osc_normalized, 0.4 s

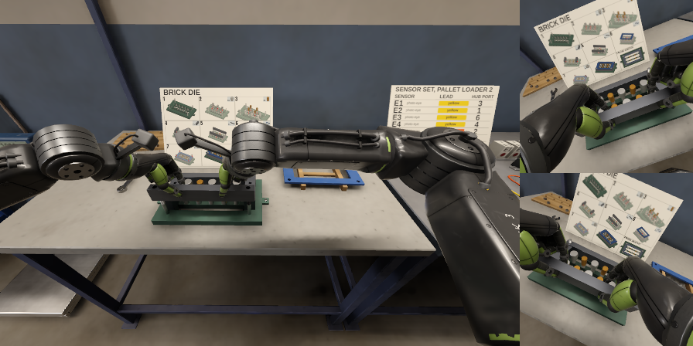R 451 95 121, -1 33 -94, 100 4 0, 6, tips 16 33 123, 16 63 125, 7 45 63, -10 43 56, -22 42 51. L 452 206 120, 4 -33 -94, -100 -5 -2, 7, tips 15 -32 124, 16 -62 125, 7 -45 63, -10 -43 56, -22 -42 51. Base. Camera 110 3 442, 78 0 -62, 0 -100 0

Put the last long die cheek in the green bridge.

[-0.001, 0.001, -0.034, 0.003, 0.003, -0.005, 1.00, 0.000, 0.000, 0.000, 0.000, 0.000, 0.000, 0.000, 0.000, 0.000, 0.000, 0.000, 0.000, 0.000, 0.000, 0.000, 0.000, -0.001, -0.029, -0.013, 0.004, -0.005, 1.00, 0.000, 0.000, 0.000, 0.000, 0.000, 0.000, 0.000, 0.000, 0.000, 0.000, 0.000, 0.000, 0.000, 0.000, 0.000, 0.000, 0.000, 0.000]
